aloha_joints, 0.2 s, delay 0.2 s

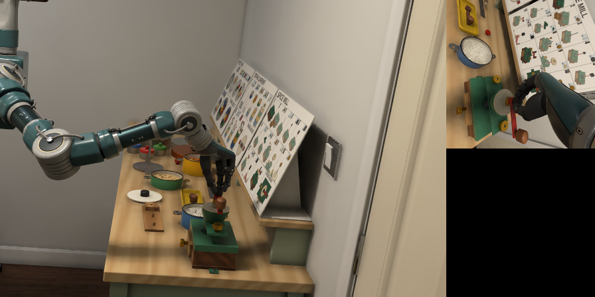R joints 55 56 -26 73 72 -73 -44, 643 -435 196, 21 -23 -95, 78 63 2, 15, tips 15 32 124, 24 61 125, 7 62 126, -10 43 56, -22 42 51. Torso joints 726. Camera 265 -1827 676, 25 93 -25, 97 -23 13
[0.952, 0.986, -0.462, 1.278, 1.258, -1.280, -0.771, 0.15, 0.015, 0.032, 0.124, 0.024, 0.061, 0.125, 0.007, 0.062, 0.126, -0.010, 0.043, 0.056, -0.022, 0.042, 0.051, 0.726]

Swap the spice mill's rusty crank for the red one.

[0.939, 0.981, -0.463, 1.267, 1.258, -1.266, -0.781, 0.00, 0.015, 0.057, 0.114, 0.023, 0.054, 0.122, 0.006, 0.045, 0.117, -0.010, 0.043, 0.056, -0.021, 0.041, 0.051, 0.726]
